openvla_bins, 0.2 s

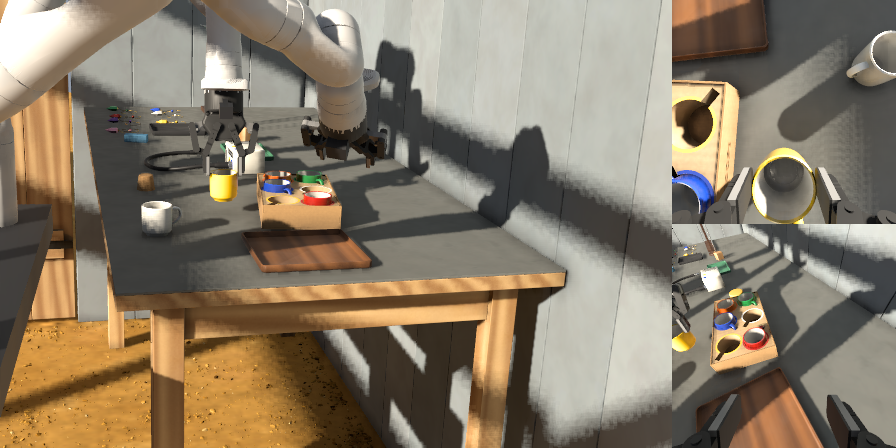R 17 -116 1544, 5 40 91, 97 18 -14, 72. L -218 -114 1799, 0 100 2, -99 0 -17, 54. Camera 502, 5 -96 -28

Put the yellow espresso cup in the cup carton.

128 128 128 128 128 128 215 129 117 124 129 103 121 119
